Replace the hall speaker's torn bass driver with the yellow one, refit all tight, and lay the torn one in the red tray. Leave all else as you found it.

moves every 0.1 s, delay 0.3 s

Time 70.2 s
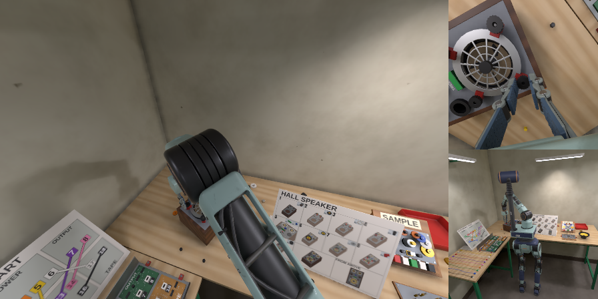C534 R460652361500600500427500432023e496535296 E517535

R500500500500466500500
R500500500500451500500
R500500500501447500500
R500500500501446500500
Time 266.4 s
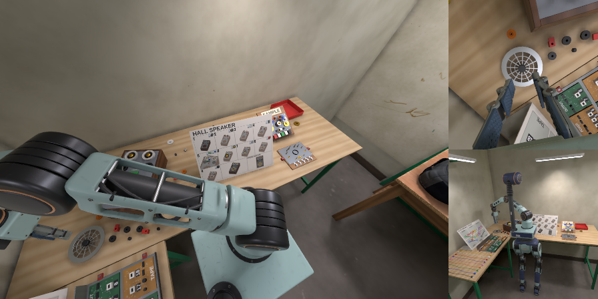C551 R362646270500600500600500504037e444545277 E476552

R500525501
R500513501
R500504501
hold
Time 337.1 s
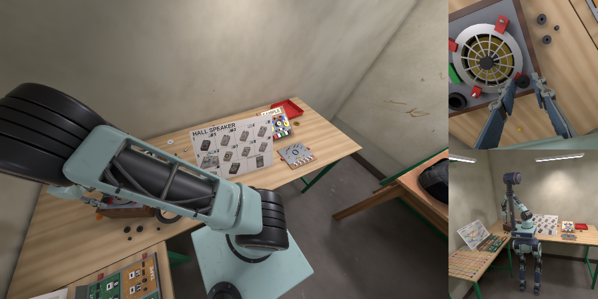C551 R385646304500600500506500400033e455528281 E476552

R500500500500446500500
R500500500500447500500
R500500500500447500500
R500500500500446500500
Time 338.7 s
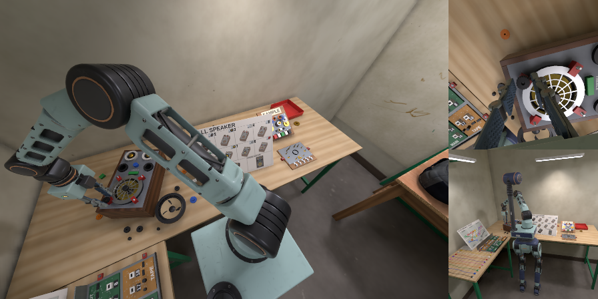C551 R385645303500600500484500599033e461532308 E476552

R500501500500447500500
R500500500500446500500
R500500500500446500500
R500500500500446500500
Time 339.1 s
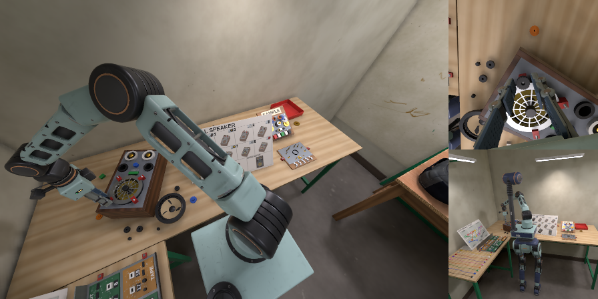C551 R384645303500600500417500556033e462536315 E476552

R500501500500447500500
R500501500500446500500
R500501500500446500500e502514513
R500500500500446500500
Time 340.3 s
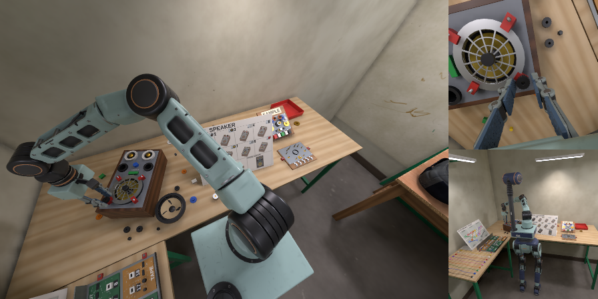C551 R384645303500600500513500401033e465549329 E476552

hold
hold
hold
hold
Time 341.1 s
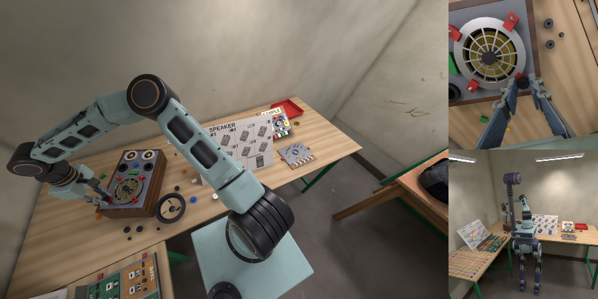C551 R385645303500600500515500401023e465549329 E476552

R500500500500552500500
R500500500500554500500
R500500500500554500500e498490491
R500500500500554500500
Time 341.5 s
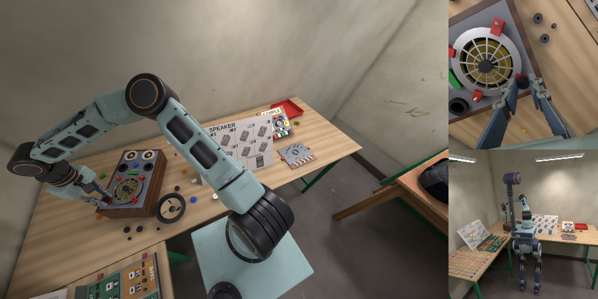C551 R384645303500600500482500402023e465547328 E476552

R500500500500553500500
R500500500500554500500
R500500500500554500500
R499500500500554500500
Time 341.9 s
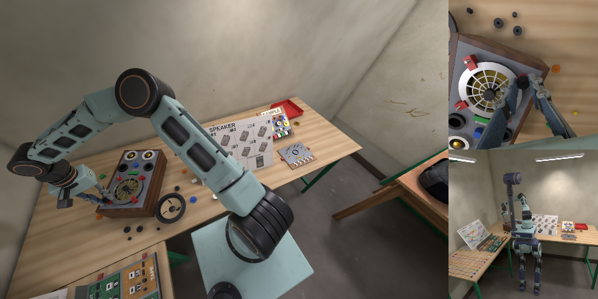C551 R385646303500600500416500445023e464543323 E476552

R499500500500554500500
R499499500500555500500e498491488
R499499500500555500500
R499499500500553500500
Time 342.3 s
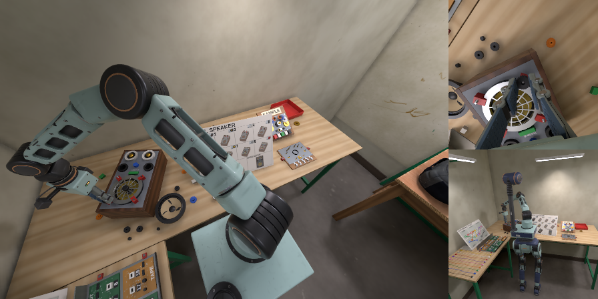C551 R385646303500600500401500513023e463538317 E476552

R499499500500554500500
R499499500500554500500
R499499500500553500500
R499499500500554500500
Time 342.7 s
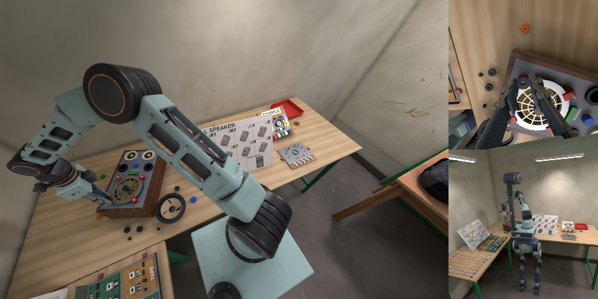C551 R385646303500600500450500587023e462534311 E476552

R499499500500554500500
R499499500500553500500e497497487
R499499500500554500500
R499499501500554500500
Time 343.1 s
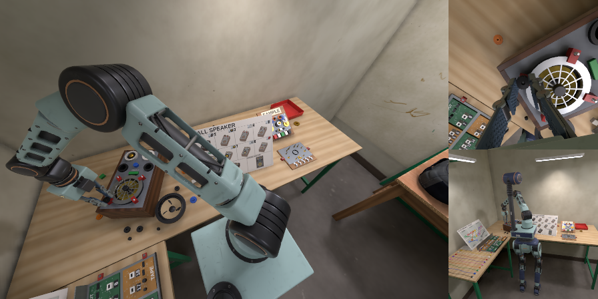C551 R385646303500600500519500598023e460531304 E476552

R499499501500554500500
R499499501500554501500
R499499500500554501500
R499499500501553500500
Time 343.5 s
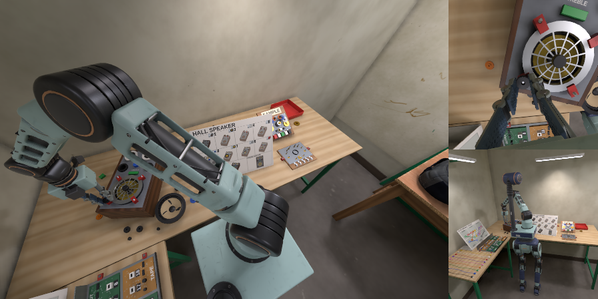C551 R385646303500600500589500545023e459529298 E476552

R499499500501553500500
R500499500500553501500
R500499500500554501500
R500498500500554500500
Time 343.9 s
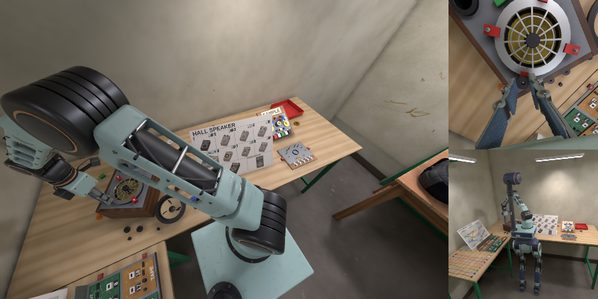C551 R385646303500600500594499465023e457528291 E476552

R500499500500555500500
R500499500500551500500e497501487
R500499500501533500500
R500499500501513500500
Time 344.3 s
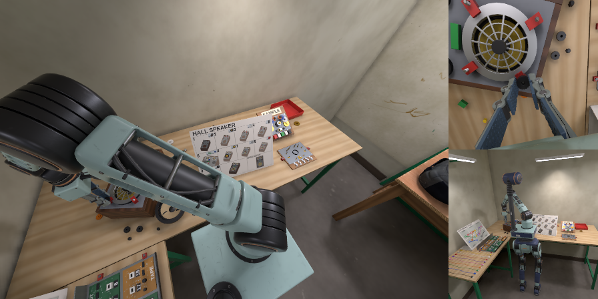C551 R385646303500600499540499408023e456528284 E476552

R501499500500504500500
hold
R501499500500501499510
hold
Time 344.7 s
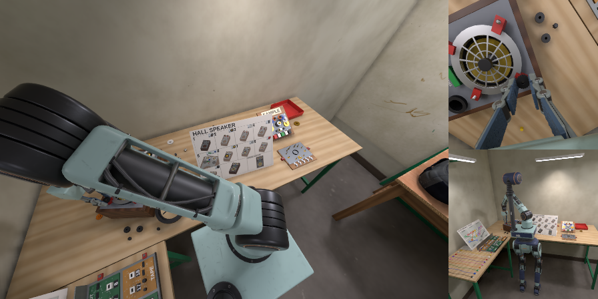C551 R385646304499600500493500400023e455529280 E476552

hold
hold
R500499499
R501490499
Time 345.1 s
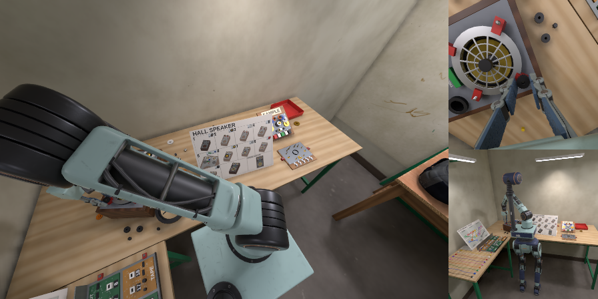C551 R385646304500600500492500400031e455529280 E476552

R504481497500497500500
R509482493500481500500
R514488489500464500500
R516494488500456500500
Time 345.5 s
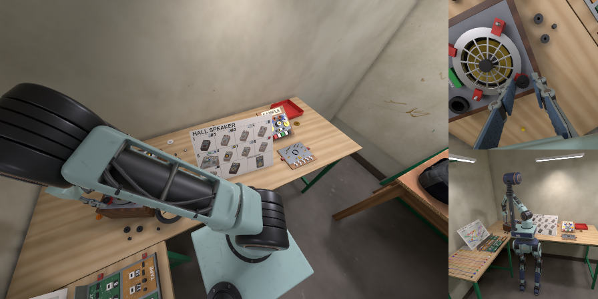C551 R385644303500600500492500400033e456528279 E476552

R517497488500453500500
R517499487500452499500
R516500487500451499500
R516500487500451500500
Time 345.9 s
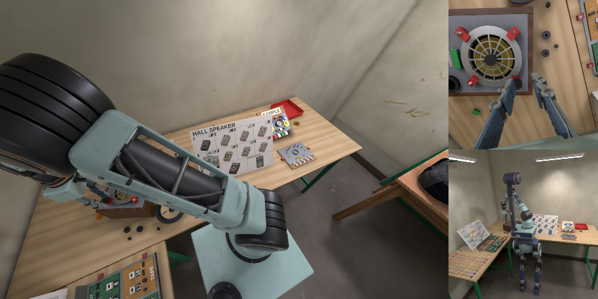C551 R390638299500600500537500407033e462521280 E476552

R517500487500451500500
R518500486500451499500
R516500486500451499500
R516502487500451499500e511494512
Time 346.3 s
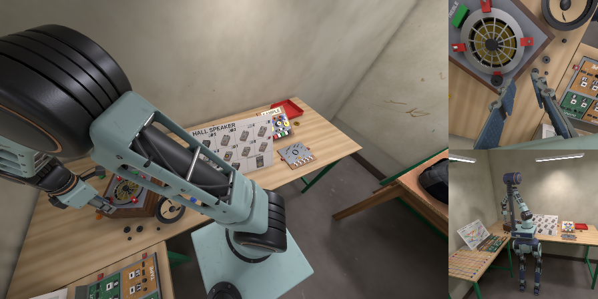C551 R398638294499600500590501456033e468516283 E476552

R516504487500451500500
R515508489500452500500
R513512489500452499500
R511516492500451499500
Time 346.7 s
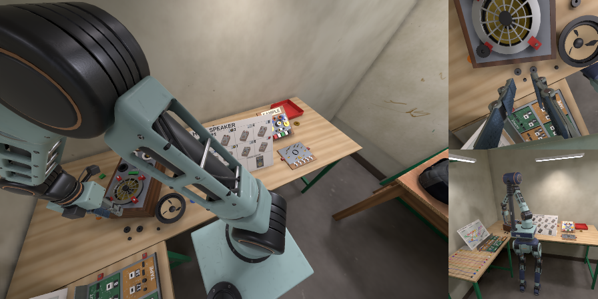C551 R404638288500600501598500519033e473513287 E476552

R507519495500451499500
R504521497500451499500
R501521498500451500500
R501521500500452500500
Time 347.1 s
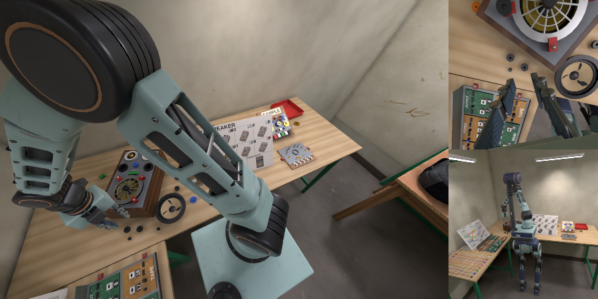C551 R411642283500600501560500580033e475513291 E476552

R501521500500452500500
R500522500500451500500
R500522500500451500500
R500522500500451500500
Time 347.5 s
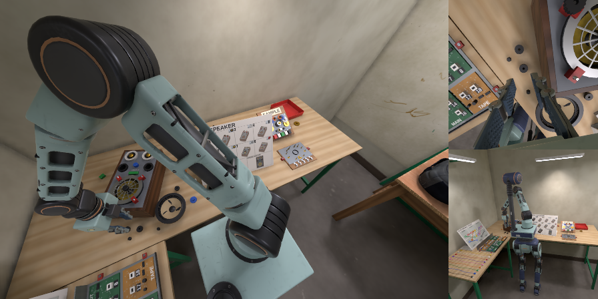C551 R412652282500600500481500598033e470518299 E476552

R500521500500454500500
R500521501500463500500e491520516
R500519500500475500500e492517511
R500512500500487500500e495510505
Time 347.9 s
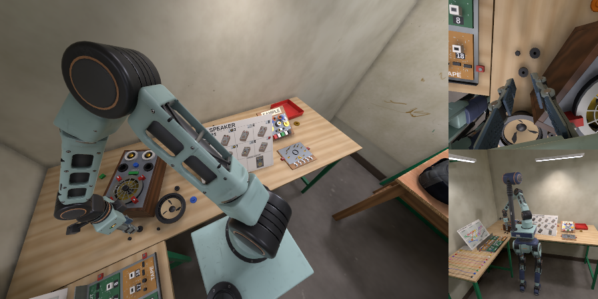C551 R412662282500600500420500559033e466526307 E476552

R500504500e498503501
hold
hold
R501505500
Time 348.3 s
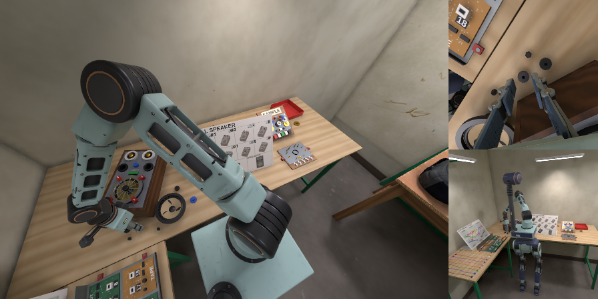C551 R412669282500600500403500524033e463534311 E476552

R501511500
R500515500
R500516501
R500513500
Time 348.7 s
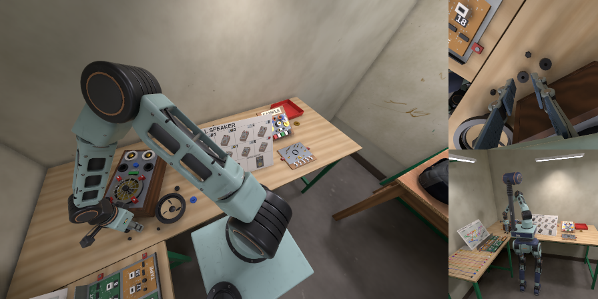C551 R412670282500600500403500522033e462534311 E476552

R501510500
R500505500
hold
R500500500
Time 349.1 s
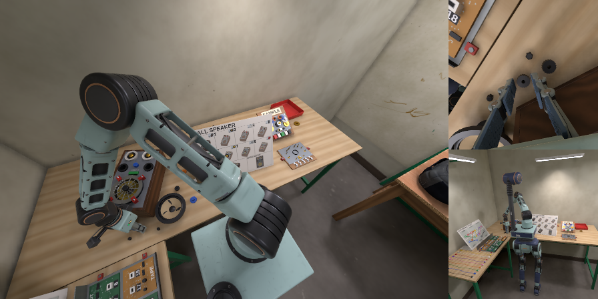C551 R412676283500600500403500522033e459538311 E476552

hold
R500500500500500500480
hold
hold
hold
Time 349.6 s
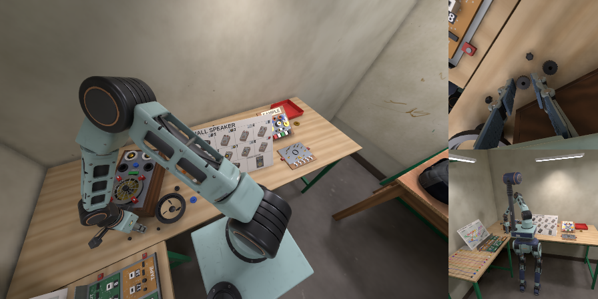C551 R412678283500600500403500523033e458539311 E476552

hold
hold
R500499500
R500492500
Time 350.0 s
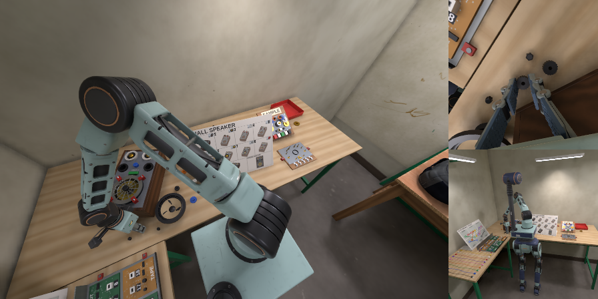C551 R412678282500600500403500523023e458539311 E476552

R500484500
R500478500
R501476500
R500484500
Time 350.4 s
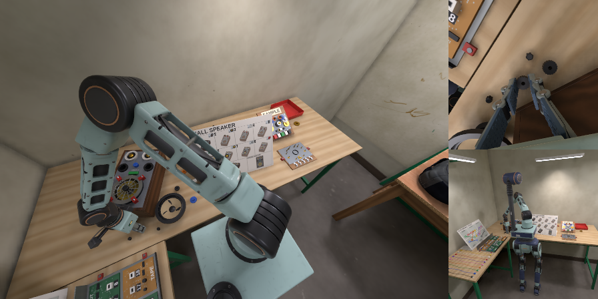C551 R412677282500600500403500523022e459538311 E476552

hold
hold
hold
R500487500500490500500
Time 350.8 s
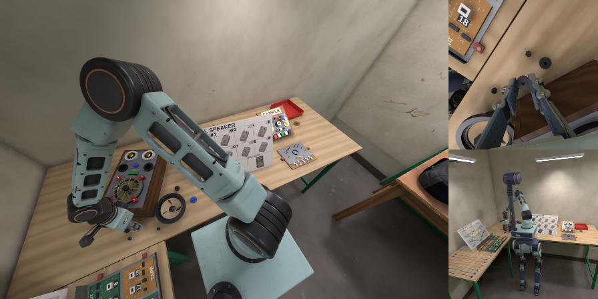C551 R412668283500600500403500523022e463532311 E476552

R500473500500478500500
R501465500500466500500
R500463500500458500500
R500462501500454499500e521495518
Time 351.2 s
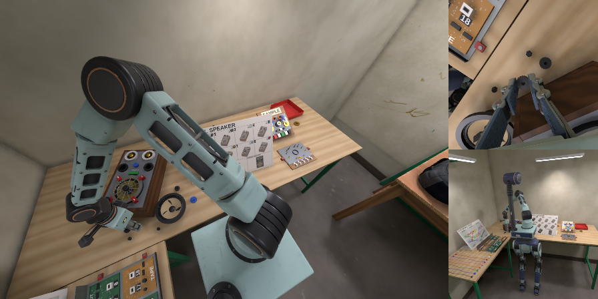C551 R412666283500600500401500517022e465531312 E476552

R500462503500452499500e520498519
R500467512500452500500e520501521
R499472522500452500500
R499483531500452499500
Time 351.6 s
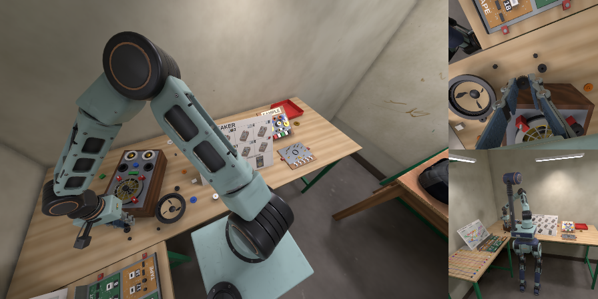C551 R412650283500600500409500459022e474527318 E476552

R498494536500453499500
R498502535500456500500
R499506530500463500500
R500509519500475500500
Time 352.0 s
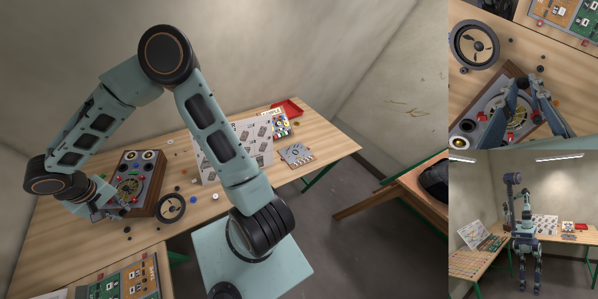C551 R412638289499600500451500413022e482529328 E476552

R499511509500487500500
R500508503501495500500
hold
hold
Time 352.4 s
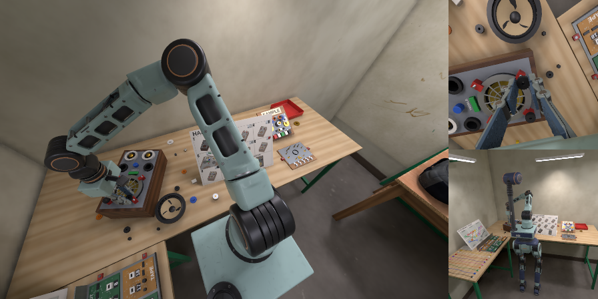C552 R411640303500600499512499401022e486536337 E476552

R500500500500500500500
R500501500
R500504500
R500507500
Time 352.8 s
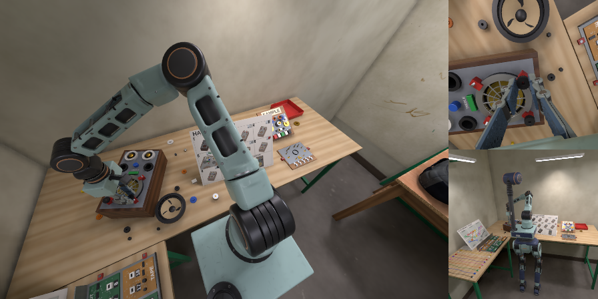C551 R411642304500600500517500401022e485537337 E476552

R500507500
R500506500
R500504500
hold
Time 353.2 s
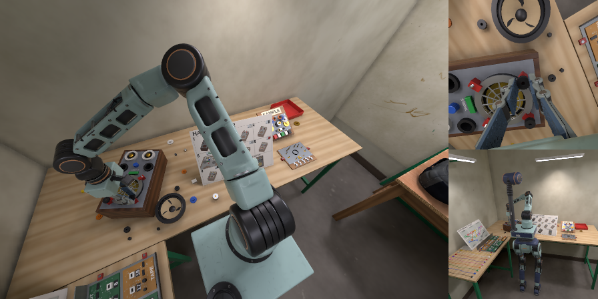C551 R411644304500600500517500401022e485538337 E476552

hold
R499501500500522500500e499496497
R499501500500545500500
R499501500500554500500
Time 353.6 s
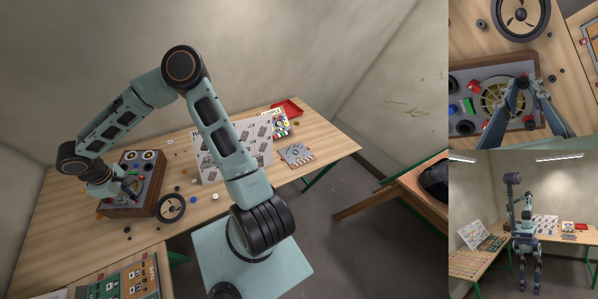C551 R411645304500600500517500401022e484539338 E476552

R499501500500554500500
R499500500500554500500
R499500500500554500500e497486485
R500500500501553500500
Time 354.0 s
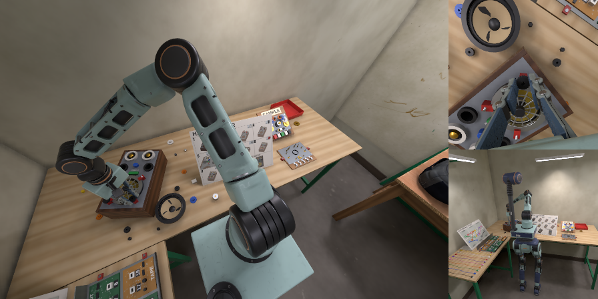C551 R411645305500600500455500411022e483535334 E476552

R500500500501554500500
R500500500500555500500
R500500500500554500500
R500500500501553500500
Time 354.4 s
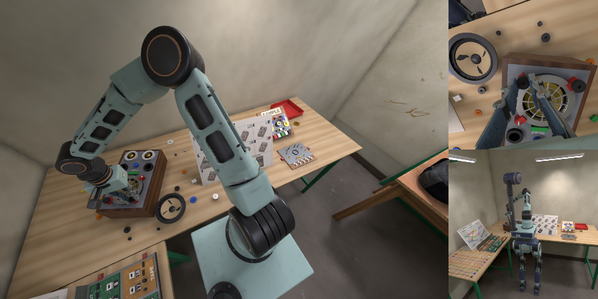C551 R411645304500600500408500461022e482528327 E476552

R500500500501553500500
R499500500500553500500e496493484
R499500500500554500500
R499500500500554500500
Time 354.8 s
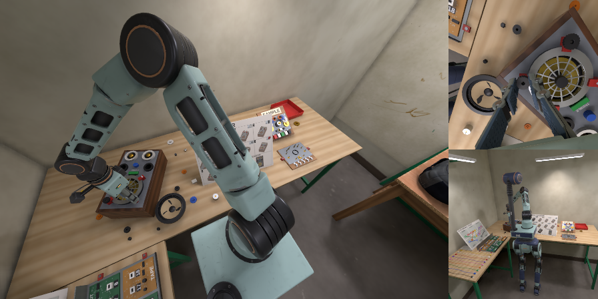C551 R412645305500600500413500550022e480522319 E476552

R499500500500555500500
R499499500500554500500
R499499500500553500500
R499499500500554501500
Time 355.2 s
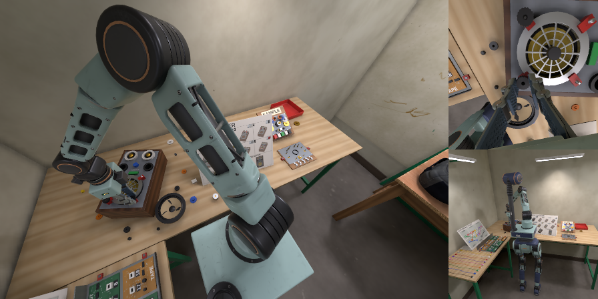C551 R412645305500600500477500597022e479518311 E476552

R499499500501554501500
R499499500500553500500
R499499500500554501500
R499499500501554501500
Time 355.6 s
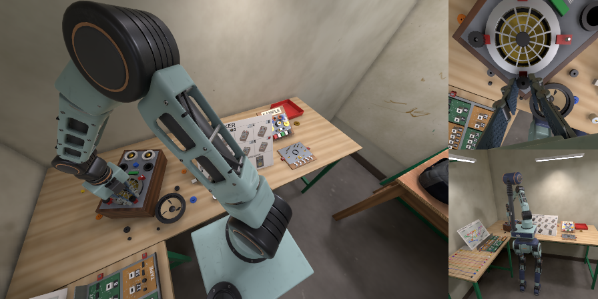C551 R412645304500600500555500584022e476516303 E476552

R498499500500555500500
R498499500500554501500
R498499500501553501500e497498488
R498499500501553501500
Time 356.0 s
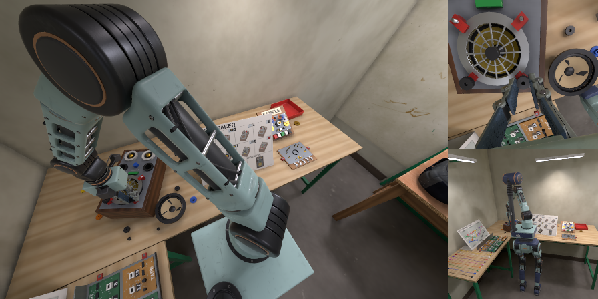C551 R412645305500600500598500518022e474514296 E476552

R498499501500554501500
R498499501500554501500
R498499501501553501500
R498499501501554501500
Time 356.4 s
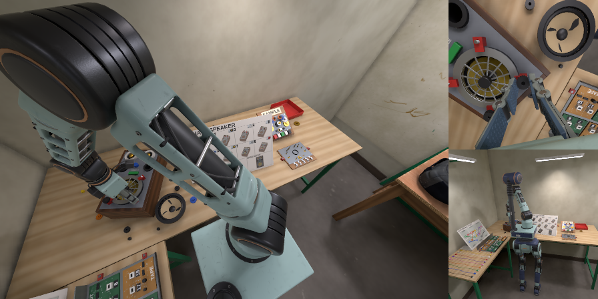C551 R412645304501600500581500441022e472514290 E476552

R498499501500550501500
R498499501501531501500
R498498501501511501500
hold
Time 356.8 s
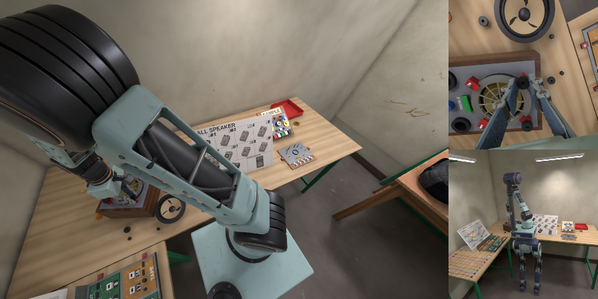C551 R412645305501600500522500402022e470514283 E476552

hold
R498498501500500501510
hold
R500500500500499500500
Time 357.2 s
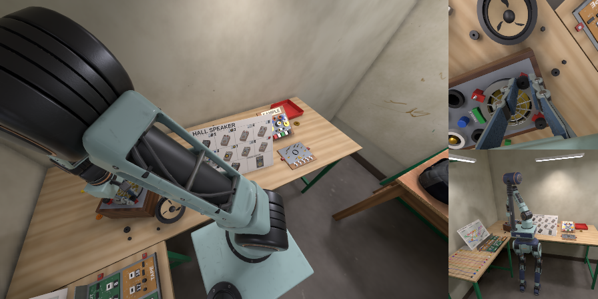C551 R412645305500600500494500400022e470514280 E476552

hold
R501501500500487500500
R501501500500466500500
R501500501500451500500
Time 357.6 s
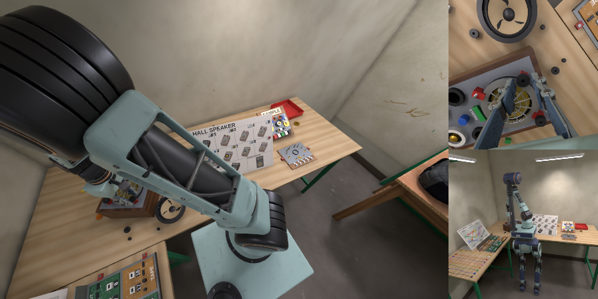C551 R411645305500600500494500400033e470514280 E476552

R501500500500447500500
R500500500500446500500
R500500500500446500500
R500500500500446500500
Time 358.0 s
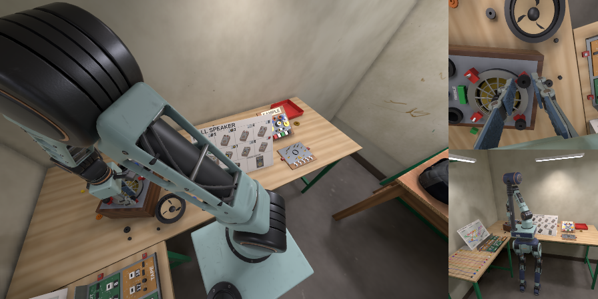C551 R411645305500600500546500411033e471514284 E476552

R500500500500446500500
R500500500501446500500
R500500500501446500500
R500500499500446499500
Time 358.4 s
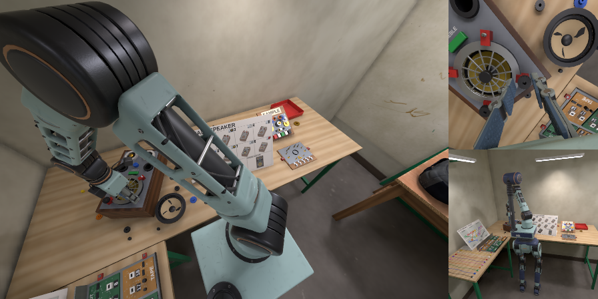C551 R411645305500600500596500472033e473514291 E476552

R500500500500447499500e505504520
R500501500500447500500
R501501500500447500500
R501500500500447500500
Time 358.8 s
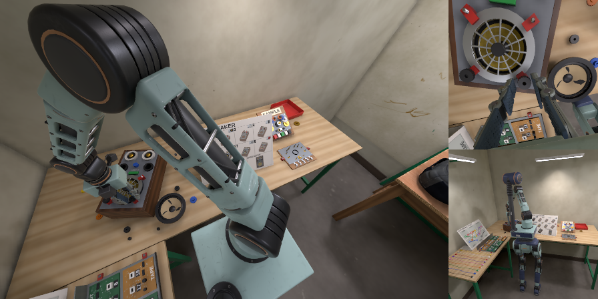C551 R411645305500600500586500551033e475515297 E476552

R500500500500446500500
R500500500500446499500
R500500500500446499500
R500500500500447500500
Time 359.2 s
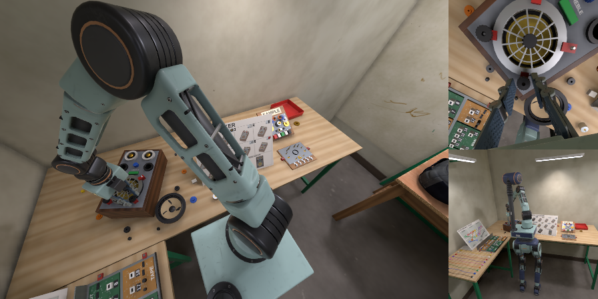C551 R411645305499600500523500597033e477516305 E476552

R500500500500446500500
R500501500500446500500
R500501500500446500500e505511521
R501500500500447500500
